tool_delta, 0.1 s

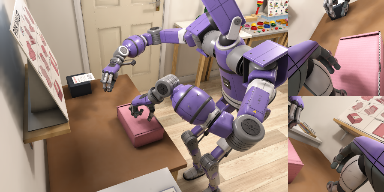R -159 623 905, -18 82 -55, -25 -58 -78, 26, tips 15 26 124, 23 68 125, 6 67 125, -10 41 66. L 9 627 712, 1 100 -1, 89 -2 -46, 44, tips 15 -18 124, 24 -76 126, 6 -77 126, -10 -41 66. Base. Camera 1538, 1 59 81, 100 -2 0

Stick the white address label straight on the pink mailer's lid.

R477473485490490512502t500499501i500501500m500500501r500500500 L485500498500500520501t500500500i500499500m500500500r500501500
